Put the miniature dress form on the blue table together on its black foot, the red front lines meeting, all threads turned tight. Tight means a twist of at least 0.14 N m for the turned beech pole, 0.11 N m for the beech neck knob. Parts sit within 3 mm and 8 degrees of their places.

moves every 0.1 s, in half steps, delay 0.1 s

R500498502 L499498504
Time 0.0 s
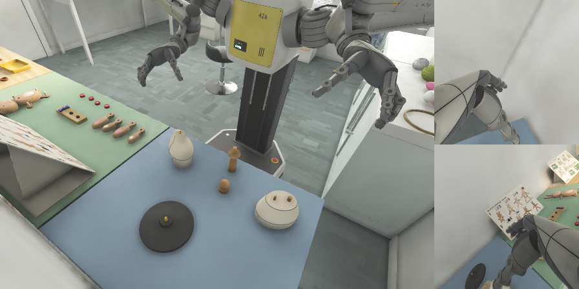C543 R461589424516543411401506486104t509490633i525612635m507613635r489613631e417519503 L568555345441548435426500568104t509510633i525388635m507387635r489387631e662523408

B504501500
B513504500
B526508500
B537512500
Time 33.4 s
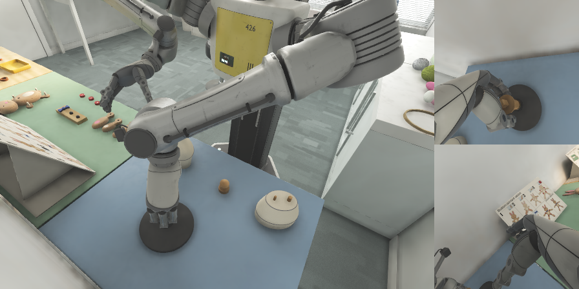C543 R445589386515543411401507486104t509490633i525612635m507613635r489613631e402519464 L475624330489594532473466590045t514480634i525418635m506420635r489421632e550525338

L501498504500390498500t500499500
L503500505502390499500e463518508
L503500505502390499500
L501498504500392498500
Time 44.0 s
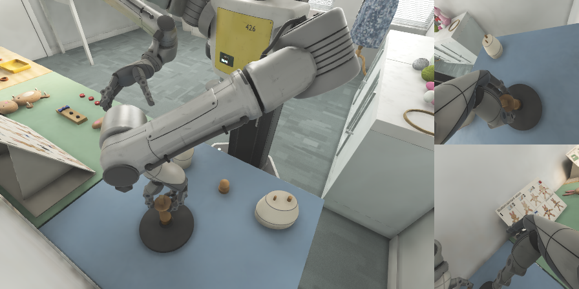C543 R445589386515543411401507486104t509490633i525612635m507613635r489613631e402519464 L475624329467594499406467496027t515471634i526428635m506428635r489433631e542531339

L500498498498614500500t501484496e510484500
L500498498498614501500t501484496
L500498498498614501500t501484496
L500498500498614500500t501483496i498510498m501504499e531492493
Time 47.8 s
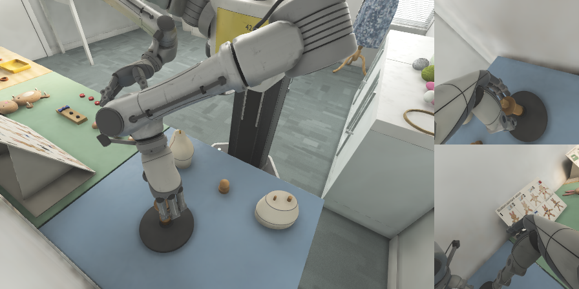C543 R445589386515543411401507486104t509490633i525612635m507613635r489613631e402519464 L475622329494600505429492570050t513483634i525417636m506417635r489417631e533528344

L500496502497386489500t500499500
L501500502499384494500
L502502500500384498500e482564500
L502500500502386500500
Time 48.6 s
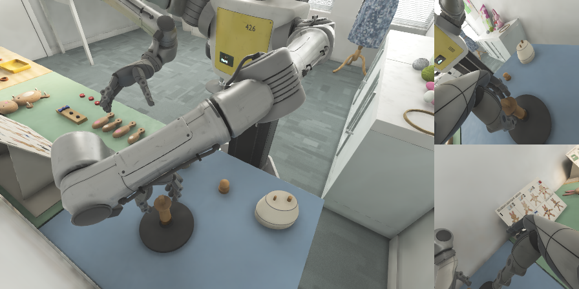C543 R445589386515543411401507486104t509490633i525612635m507613635r489613631e402519464 L475621329500600499429500430049t513482634i525417636m506417635r489416631e529548342

L503498503502500500500
hold
Li500501499
L501500502t501496500i500505499m500503500r500503500
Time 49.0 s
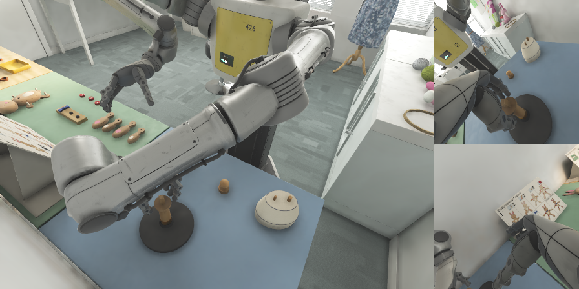C543 R445589386515543411401507486104t509490633i525612635m507613635r489613631e402519464 L475621329500600500429500429048t513481634i525418635m506417635r489416631e530548342

L501498504500502500500t501493500i500508500m500507500r500507500
L501498504500504500500t502490500i500510500m500510500r500510500
L503498503500506500500t501493500i500503500
L501498502500508500500t500495499m500499500r500502500
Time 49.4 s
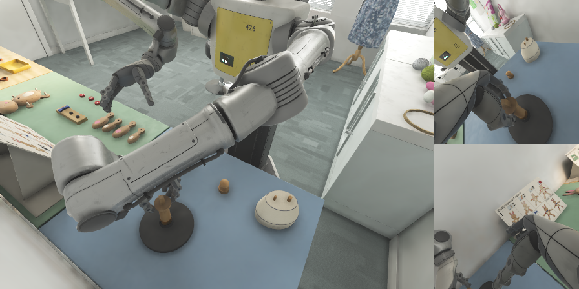C543 R445589386515543411401507486104t509490633i525612635m507613635r489613631e402519464 L475621329500600500428500431037t514476634i525423636m506424636r489426631e529548342

L502498500500512500500t501486496i499506498m500500498
L501498502500538500500t501484496i499508498m500501498
L503498503498576500500t501483496i499512497m500506498r500501500
L503496505498600500500t501484497i499512498m500506499r500503500
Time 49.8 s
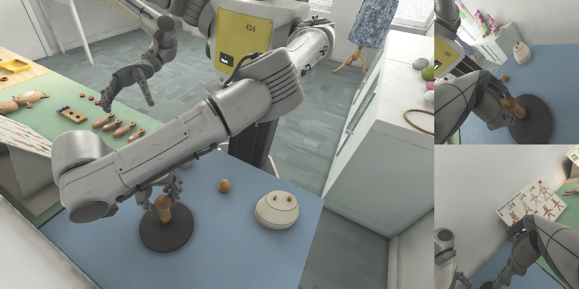C543 R445589386515543411401507486104t509490633i525612635m507613635r489613631e402519464 L475622329500600500410500456035t515474633i525422635m506423634r489425631e526545344

L503496503500606500500t501482495i499513497m500507499
L501498502500608500500t501479494i499514497
L501498502498608500500t502476493i499515496m500507498e506442510
L501498502498606500500t502476493
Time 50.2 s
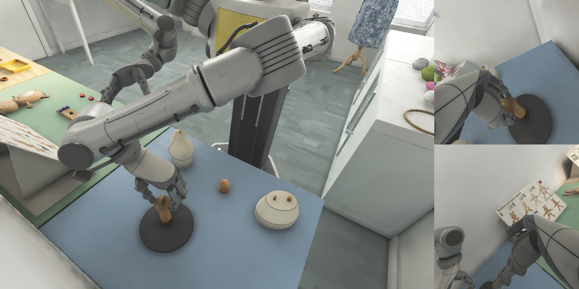C543 R445589386515543411401507486104t509490633i525612635m507613635r489613631e402519464 L475622329500600500406500535034t515474634i525423635m506424635r489428631e526533346

L502498500500606500500t501477493
L502498500500606500500t501477493
L502498500500606502500t501477493
L502496500500606502500t501477493
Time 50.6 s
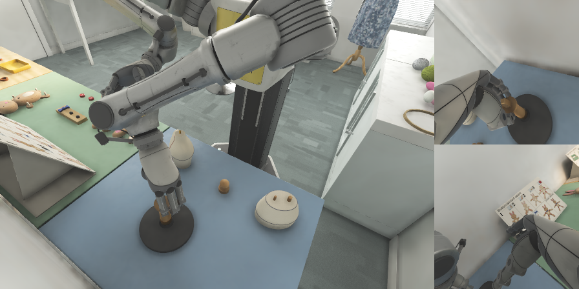C543 R445589386516543411401507486104t509490633i525612635m507613635r489613631e402519464 L476622329500600500460500592034t515474633i525423635m506424635r489428631e536522344

L502498500500606500500t501477493e568468483
L500498502500604500500t501477493
L500498502502604500500t501476493
L500498502501598502500t501477493e581498478
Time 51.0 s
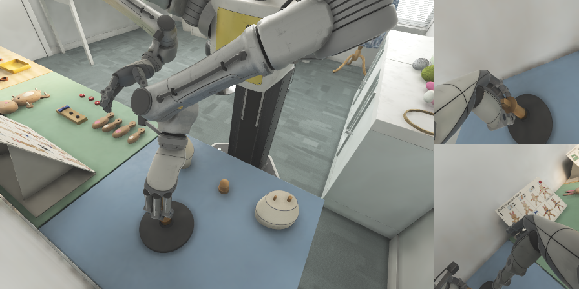C543 R445589386516543411401507486104t509490633i525612635m507613635r489613631e402519464 L476622329501600500538500593034t515474633i525423635m506424635r489428631e552517340

L501498502501586502500t501477493
L499498504500570502500t501480495i498513497m500506499
L499498504501556502500t500483496i499512498m500505499
L501498502502546500500t500481495i499513497m501506498
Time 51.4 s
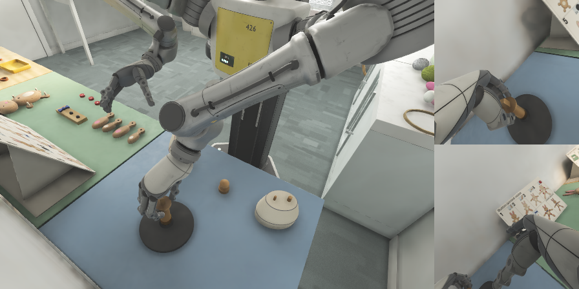C543 R445589386515543411401507486104t509490633i525612635m507613635r489613631e402519464 L476622330500600500583500556035t515474634i525424635m506423635r489428631e564517338

L502498500500536500500t501478494i499513497m501508497
L502498500500524502500t501477493i499514496m501509497e509502498
Lt501476493i498513497
L502498499502504500500t501477493
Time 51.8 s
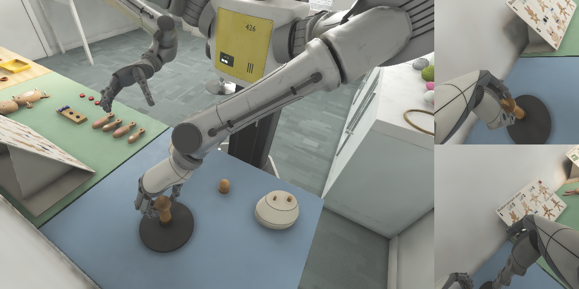C543 R445589386515543411401507486104t509490633i525612635m507613635r489613631e402519464 L475622330500600500590501544034t515474634i525425635m506422635r489428631e566517337

Lt501476493
L502498499t501476493
Lt501476493
L501498502t501476493
Lt500476493
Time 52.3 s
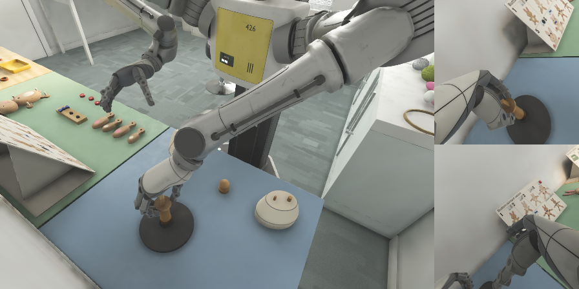C543 R445589386515543411401507486104t509490633i525612635m507613635r489613631e402519464 L475622330500600500590500543034t515474634i525425635m506422635r489428631e566517337

Lt500476493
Lt500476493
Lt500476493
L501498502500500500500t500476493
Lt500476493
Lt500476493
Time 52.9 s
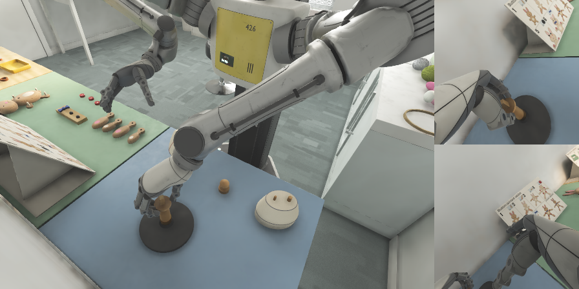C543 R445589386515543411401507486104t509490633i525612635m507613635r489613631e402519464 L475622330499600500590500543034t515474634i525425635m506422635r489428631e566517337

Lt500476493
Lt500484496i499508498m500506498
Lt500496500i500502500m500502500
Lt500501500i500499500m500499500
Lr500499500
Li500499500m500499500r500498500
Lt500500499i500499500m500499500
Lt500503500i500496500m500496500r500496500
Lt499506500i500494500m500495500r500492500
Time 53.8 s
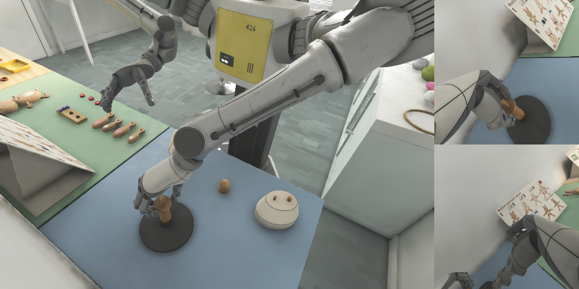C543 R445589386515543411401507486104t509490633i525612635m507613635r489613631e402519464 L475622330500600500590500543039t514477633i525422635m506420636r489426631e566517337

Lr500491500
Lm500499500
Lt500501500m500501500
hold
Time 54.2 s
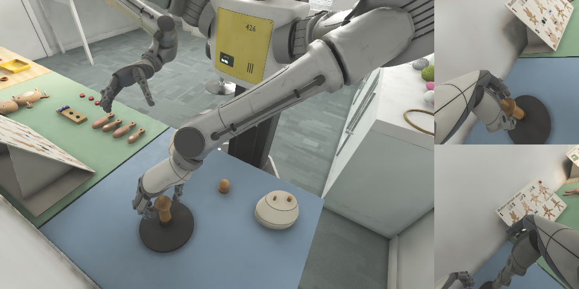C543 R445589386515543411401507486104t509490633i525612635m507613635r489613631e402519464 L475622330500600500590500543049t513482634i525417635m506416636r489417631e566517337

hold
L502478500t500502500i500498500m500498500r500497500
L506454499498498500500t499505500i500494500m500494500r500494500
L519434505499492498500t499509500i500491500m500491500r500491500
L540430514498484493500t498511500i500489500m500489500r500489500e532448522
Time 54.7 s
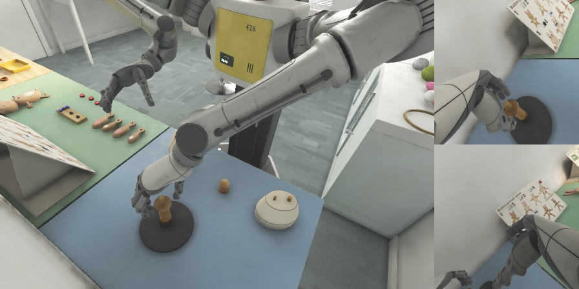C543 R445589386515543411401507486104t509490633i525612635m507613635r489613631e402519464 L476615329500600500590500544056t513485634i525413635m506413636r489413631e570512339

L575446522495468488500t498511500i500489500m500489500r500489500e539446526
L604470529491454486500t498511500i500489500m500489500r500489500e549464520
L618490531487446485500t498511500i500489500m500489500r500489500e537476515
L622502532484440482500t498511500i500489500m500489500r500490500e509476514
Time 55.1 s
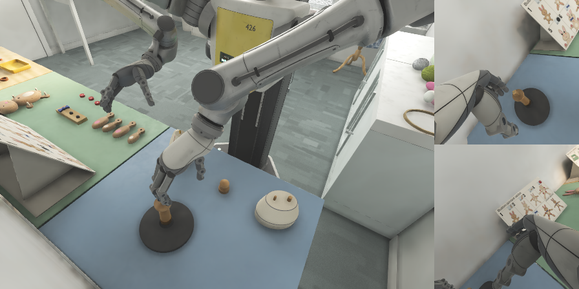C543 R445589386515543411401507486104t509490633i525612635m507613635r489613631e402519464 L494606334507600496575497566084t511499634i525399636m507399636r489399631e581503344

L622512532480434481500t499509499i500491499m500490499r500492500e479478511
L620518531478434480500r500494500e457488506
L619526529476438482500i500498500m500497500e445502497
L617532526475442484500t500501500e439520489
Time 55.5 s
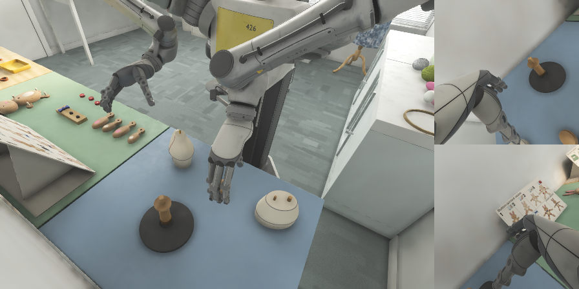C543 R445589386515543411401507486104t509490633i525612635m507613635r489613631e402519464 L524610340523597489531504595104t509509633i525388635m507388635r489388631e577501345

L606540521477452486500e441534482
L589544515482464489500e447546479
L564546507487476493500
L538540503493486494500
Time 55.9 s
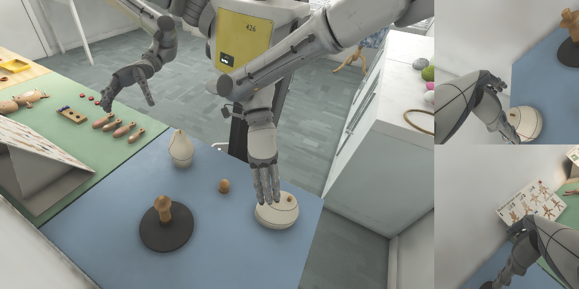C543 R445589386515543411401507486104t509490633i525612635m507613635r489613631e402519464 L542617343532593484506515599104t509510633i525388635m507387636r489387631e568509341

L518524500
L508508502
hold
hold
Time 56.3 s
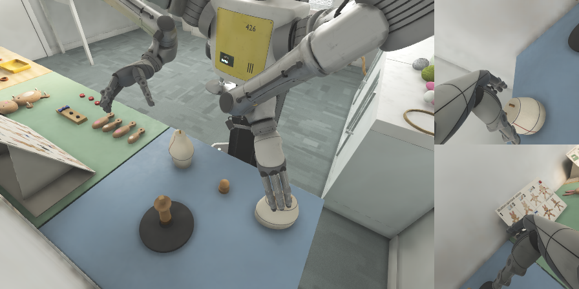C543 R445589386515543411401507486104t509490633i525612635m507613635r489613631e402519464 L546622343535592484502516599104t509510633i525388635m507387636r489387631e566512340

hold
hold
L500498502
L498498501
hold
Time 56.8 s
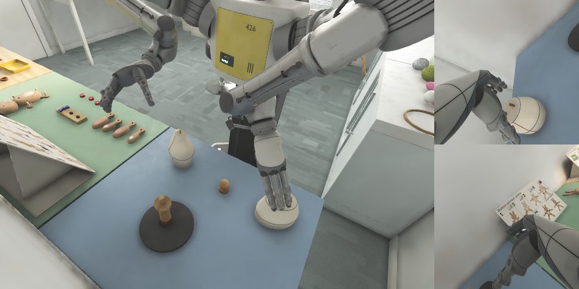C543 R445589386515543411401507486104t509490633i525612635m507613635r489613631e402519464 L545622343535592484502516599104t509510633i525388635m507387636r489387631e565512340

hold
hold
L508518500
L513540497
L520560493500500502500e507566473
